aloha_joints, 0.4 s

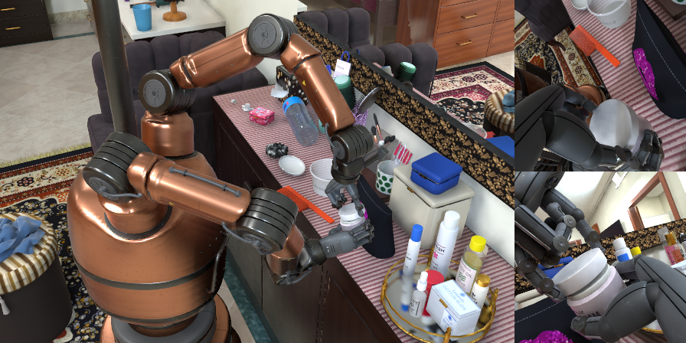R joints 17 84 10 102 -46 -89 37, 528 14 121, 47 88 -9, 81 -39 44, 47, tips 14 10 104, 18 69 105, 4 69 105, -10 71 102. L joints -17 57 7 85 140 -62 8, 509 12 162, 40 -21 -89, 63 -64 43, 37, tips 14 -6 105, 10 -73 106, 5 -38 53, -8 -36 47. Torso joints 200. Camera 438 -1014 979, -12 81 -57, 99 14 -1
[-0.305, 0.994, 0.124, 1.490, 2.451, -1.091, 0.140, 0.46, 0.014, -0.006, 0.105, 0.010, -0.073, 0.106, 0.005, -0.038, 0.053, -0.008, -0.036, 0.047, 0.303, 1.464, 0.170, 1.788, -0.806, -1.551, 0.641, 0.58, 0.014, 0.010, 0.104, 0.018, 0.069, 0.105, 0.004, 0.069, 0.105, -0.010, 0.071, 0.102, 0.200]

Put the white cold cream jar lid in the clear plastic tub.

[-0.296, 0.988, 0.131, 1.492, 2.469, -1.089, 0.147, 0.27, 0.015, -0.042, 0.098, 0.015, -0.038, 0.098, 0.005, -0.037, 0.053, -0.008, -0.036, 0.047, 0.303, 1.464, 0.169, 1.788, -0.809, -1.553, 0.640, 0.40, 0.016, 0.049, 0.092, 0.017, 0.049, 0.102, 0.004, 0.054, 0.101, -0.010, 0.065, 0.102, 0.200]
